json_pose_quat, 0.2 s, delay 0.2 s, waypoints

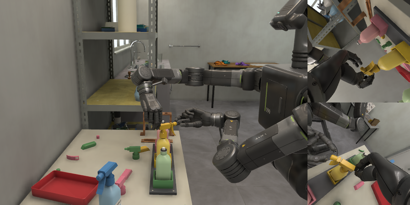R 494 -142 192, -1 0 -100, -44 90 0, 0, tips 16 43 124, 23 53 125, 6 50 125, -10 41 60, -21 40 55. L 387 -192 188, 90 44 -1, -44 90 0, 27, tips 15 -26 124, 25 -68 126, 6 -68 126, -10 -41 64, -22 -39 59. Base. Camera 481 855 564, 2 -97 -26, -100 -2 0
{"right": {"position": [0.494, -0.142, 0.192], "rotation": [0.003, 0.224, -0.975, 0.002], "gripper": 0.000, "thumb": [0.016, 0.043, 0.124], "index": [0.023, 0.053, 0.125], "middle": [0.006, 0.050, 0.125], "ring": [-0.010, 0.041, 0.060], "little": [-0.021, 0.040, 0.055]}, "left": {"position": [0.387, -0.192, 0.188], "rotation": [0.686, -0.161, 0.692, 0.159], "gripper": 0.027, "thumb": [0.015, -0.026, 0.124], "index": [0.025, -0.068, 0.126], "middle": [0.006, -0.068, 0.126], "ring": [-0.010, -0.041, 0.064], "little": [-0.022, -0.039, 0.059]}, "base": [0.000, 0.000, 0.000]}

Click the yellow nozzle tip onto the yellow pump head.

{"right": {"rotation": [0.003, 0.228, -0.974, 0.002], "thumb": [0.015, 0.047, 0.123], "index": [0.024, 0.050, 0.124], "middle": [0.006, 0.049, 0.124], "little": [-0.021, 0.040, 0.054]}, "left": {"rotation": [0.687, -0.159, 0.691, 0.158], "gripper": 0.026, "thumb": [0.015, -0.027, 0.124], "index": [0.023, -0.068, 0.125], "ring": [-0.010, -0.040, 0.066], "little": [-0.021, -0.039, 0.058]}}
